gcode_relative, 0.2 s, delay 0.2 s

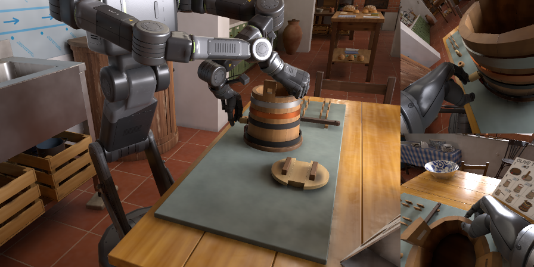R 484 298 983, -18 48 -86, 90 42 5, 1, tips 16 34 123, 16 57 125, 7 45 63, -10 42 56, -22 41 51. L 297 205 867, 12 5 -99, 37 -93 0, 30, tips 15 -24 125, 21 -69 125, 6 -69 126, -10 -40 66, -21 -40 59. Base. Camera 1081 -592 1315, -71 57 -41, 64 77 -2

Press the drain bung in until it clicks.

T1 G91 G1 X0.0 Y0.0 Z0.0 A0.0 B0.0 C0.0 S0.0
T2 G91 G1 X3.9 Y1.8 Z-0.1 A0.0 B0.0 C0.0 S29.9
T2 M100 (index) 1.0 0.3 -0.2
